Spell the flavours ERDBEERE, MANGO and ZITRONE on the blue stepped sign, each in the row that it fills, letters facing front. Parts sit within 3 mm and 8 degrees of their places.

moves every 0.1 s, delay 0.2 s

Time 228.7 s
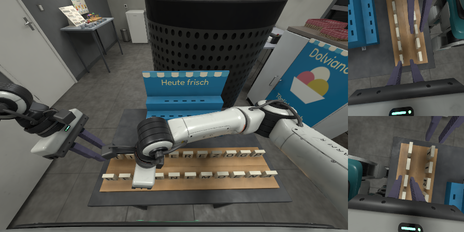C548 R470615280469595499498500600029e563559300 L437603295531595500501500400028e364542241 E500548

R501500500
hold
R500500500500500500471
hold
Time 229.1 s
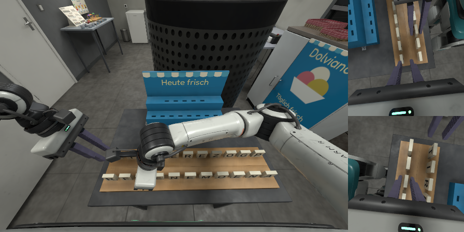C548 R470618280469595499498500600029e563561299 L437603295531595500501500400028e364542241 E500548

hold
hold
hold
hold
hold
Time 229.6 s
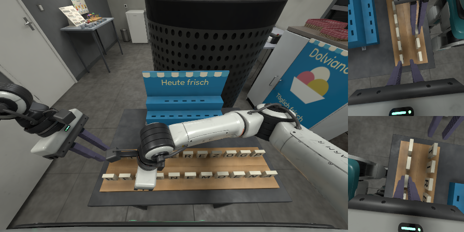C548 R470618280469595499498500600011e563561299 L437603295531595500501500400028e364542241 E500548

R500498500
R500495500
R500484500
R501472501
R504461508
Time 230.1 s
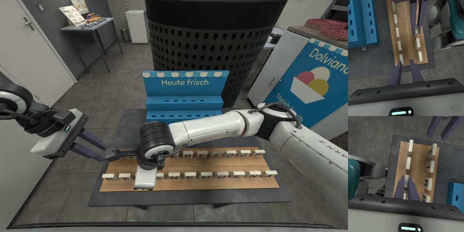C548 R470616280469595499498500600011e563560299 L437603295531595500501500400028e364542241 E500548

R508456517500500499500
R514464530
R519475540
R522484546
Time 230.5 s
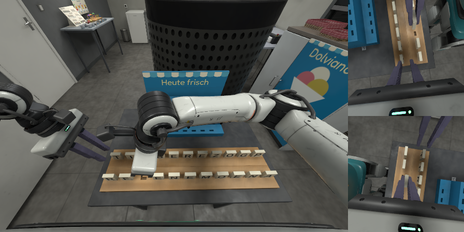C548 R472599285469595499498500600011e564552301 L437603295531595500501500400028e364542241 E500548

R523489548
R522491549
R522491549
R523491548
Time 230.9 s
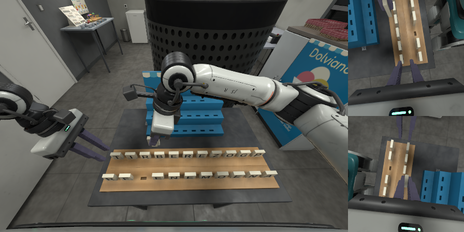C548 R482592305469595499498501600011e574547301 L437603295531595500501500400028e364542241 E500548

R523491548
R521493550
R518496550
R511505546
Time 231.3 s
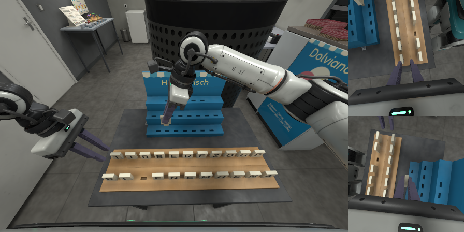C548 R492588327469595499498501600011e579544300 L437603295531595500501500400028e364542241 E500548

R504513540
R500520525
R499521510
R499516502
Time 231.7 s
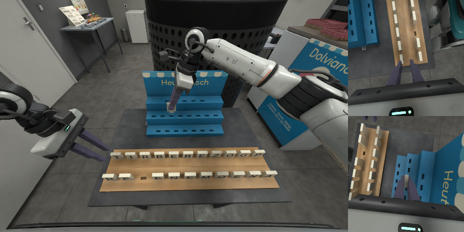C548 R496591345469595498498501600011e575543301 L437603295531595500501500400028e364542241 E500548

R500508500
R500503500
hold
hold
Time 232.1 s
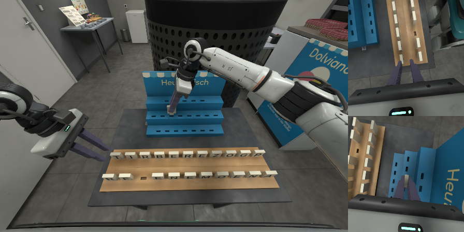C548 R496597346469595499498500600011e574546301 L437603295531595500501500400028e364542241 E500548

hold
R499502500
R499504500
R500506499
R500508499
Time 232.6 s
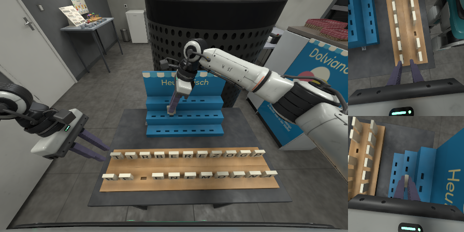C548 R496598346469595499498500600011e574546301 L437603295531595500501500400028e364542241 E500548

R500511500
R500512500
R500508500
hold
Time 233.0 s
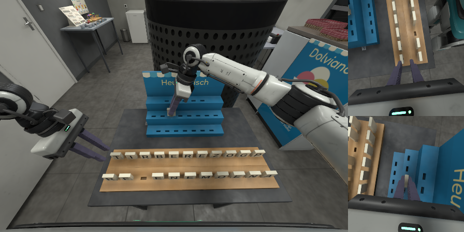C548 R496602346469595499498500600011e575548301 L437603295531595500501500400028e364542241 E500548

hold
R500501500500500500517
hold
hold
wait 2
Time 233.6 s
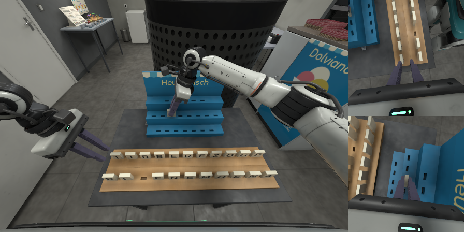C548 R495603346469595499498500600011e575549301 L437603295531595500501500400028e364542241 E500548

hold
R500491500 L502500494500500499500
R500475500 L506500484500500497500
R501466493 L510503473500499495500
